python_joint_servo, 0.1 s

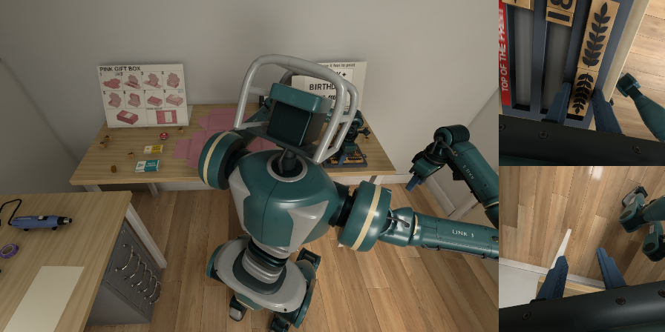R joints 121 82 -102 121 -76 103 -19, 341 -359 147, 1 0 -100, -86 50 0, 42. L joints 94 -6 -98 65 -83 85 11, 471 -99 33, 0 1 -100, -86 -50 0, 32. Torso joints 276. Base. Camera -391 -123 801, 60 33 -72, 47 -88 -1
right.servo_j([2.110, 1.431, -1.778, 2.115, -1.335, 1.804, -0.338])
right.gripper.move(0.042)
left.servo_j([1.640, -0.112, -1.709, 1.136, -1.447, 1.479, 0.196])
left.gripper.move(0.032)
torso.move(0.276)
base.move(0.000, 0.000, 0.000)

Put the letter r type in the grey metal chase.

left.servo_j([1.646, -0.111, -1.704, 1.139, -1.444, 1.483, 0.197])
left.gripper.move(0.040)
base.move(0.000, 0.000, 0.001)
